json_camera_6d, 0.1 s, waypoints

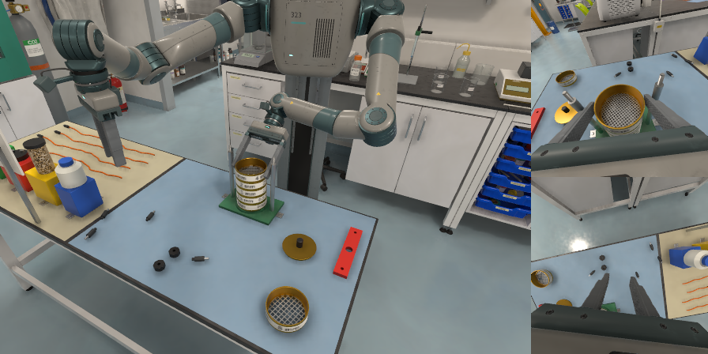R -362 -51 731, -2 82 57, -67 -43 60, 48. L -48 -25 1004, -41 88 -24, -87 -29 40, 113. Base. Camera 712, 2 -82 -57
{"right": {"position": [-0.362, -0.051, 0.731], "rotation": [-0.739, 0.376, -0.559, -0.674, -0.433, 0.599], "gripper": 0.048}, "left": {"position": [-0.048, -0.025, 1.004], "rotation": [-0.283, -0.376, -0.882, -0.866, -0.295, 0.404], "gripper": 0.113}, "base": [0.000, 0.000, 0.000]}

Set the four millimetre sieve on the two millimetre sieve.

{"right": {"position": [-0.363, -0.051, 0.730], "rotation": [-0.739, 0.376, -0.559, -0.674, -0.433, 0.599], "gripper": 0.047}, "left": {"position": [-0.049, -0.025, 1.004], "rotation": [-0.282, -0.376, -0.883, -0.866, -0.296, 0.403], "gripper": 0.117}, "base": [0.000, 0.000, 0.000]}
